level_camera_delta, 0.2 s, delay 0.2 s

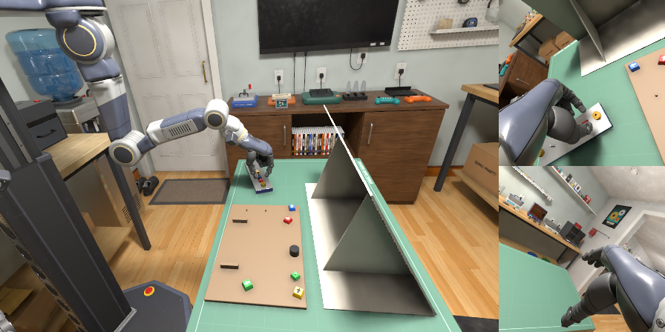R -227 221 105, 56 77 -32, 67 -64 -38, 96, tips 15 -12 123, 21 106 124, 4 106 125, -13 107 122, -28 104 102. L 9 413 672, 0 100 0, -99 0 -17, 10, tips 15 -29 125, 15 -64 126, 6 -44 74, -10 -41 66, -22 -39 59. Base. Camera 471, -4 49 87, 100 7 0

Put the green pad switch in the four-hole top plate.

R500500500t500500500i500500500r500500500 L517498398500539500501t500501500i500499500m500500500r500500499l500500500 B500500500
